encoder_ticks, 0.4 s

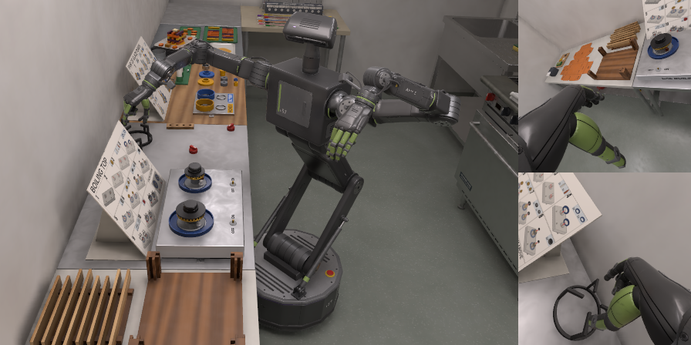R joints 113 81 -108 105 -111 53 -144, 522 -424 191, 18 -1 -98, 98 -7 18, 47, tips 15 5 125, 15 89 126, 6 43 74, -10 40 66, -21 39 60. L joints 34 110 4 120 108 -81 30, 332 374 353, 0 0 -100, -100 0 0, 96, tips 15 12 123, 21 -106 124, 4 -106 125, -13 -107 122, -28 -104 102. Torso joints 403. Base. Camera 1419 1012 1060, -63 -55 -55, -69 73 5
3335,2964,820,3241,785,2649,412,47,15,5,125,15,89,126,6,43,74,-10,40,66,-21,39,60,2435,3300,2096,3412,3277,1125,2387,96,15,12,123,21,-106,124,4,-106,125,-13,-107,122,-28,-104,102,403,0,0,2048

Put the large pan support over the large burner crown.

3263,3020,793,3233,771,2508,347,43,15,8,125,15,87,125,6,43,74,-10,40,66,-21,39,60,2435,3300,2096,3412,3277,1125,2387,96,15,12,123,21,-106,124,4,-106,125,-13,-107,122,-28,-104,102,403,0,0,2048
